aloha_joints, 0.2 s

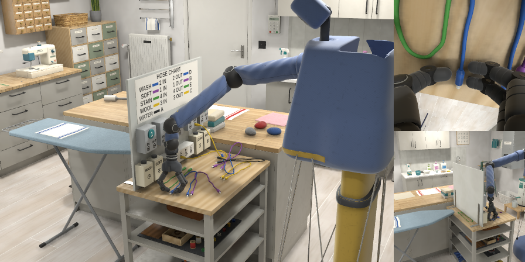R joints 79 11 -116 70 -55 5 -43, 811 43 4, -6 13 -99, -97 -26 2, 25, tips 0 -25 158, 15 23 159, -15 23 160. Torso joints 894. Base. Camera -516 1993 1134, 49 -81 -32, -86 -51 -2
[1.381, 0.186, -2.032, 1.224, -0.953, 0.094, -0.747, 0.17, 0.000, -0.025, 0.158, 0.015, 0.023, 0.159, -0.015, 0.023, 0.160, 0.894, 0.000, 0.000, 0.000]

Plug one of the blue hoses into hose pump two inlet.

[1.378, 0.185, -2.033, 1.219, -0.948, 0.095, -0.751, 0.11, 0.000, -0.020, 0.159, 0.015, 0.020, 0.161, -0.015, 0.019, 0.160, 0.893, 0.000, 0.000, 0.000]
